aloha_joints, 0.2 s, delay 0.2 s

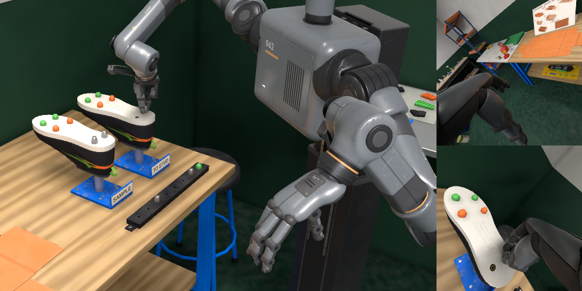R joints 40 108 -63 122 -106 92 -28, 318 -440 197, 2 0 -100, -50 -87 -1, 7, tips 16 33 123, 24 53 124, 6 59 124, -14 43 56. L joints -6 50 42 131 64 -102 10, 413 473 382, 0 0 -100, -100 0 0, 96, tips 17 13 122, 29 -106 123, 6 -107 125, -18 -107 121. Torso joints 749. Base. Camera 879 1077 978, -42 -77 -49, -89 45 5
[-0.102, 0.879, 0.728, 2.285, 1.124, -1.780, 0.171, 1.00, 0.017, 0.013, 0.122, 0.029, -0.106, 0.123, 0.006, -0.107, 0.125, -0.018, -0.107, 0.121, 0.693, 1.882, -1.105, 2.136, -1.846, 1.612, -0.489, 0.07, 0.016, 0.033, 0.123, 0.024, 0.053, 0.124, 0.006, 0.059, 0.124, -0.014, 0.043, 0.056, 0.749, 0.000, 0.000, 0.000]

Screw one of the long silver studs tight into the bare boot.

[-0.102, 0.879, 0.729, 2.287, 1.125, -1.782, 0.172, 1.00, 0.017, 0.013, 0.122, 0.029, -0.106, 0.123, 0.006, -0.107, 0.125, -0.018, -0.107, 0.121, 0.640, 1.789, -1.105, 1.801, -1.362, 1.695, 0.100, 0.00, 0.017, 0.045, 0.119, 0.024, 0.051, 0.123, 0.006, 0.052, 0.121, -0.014, 0.043, 0.056, 0.749, 0.000, 0.000, 0.000]
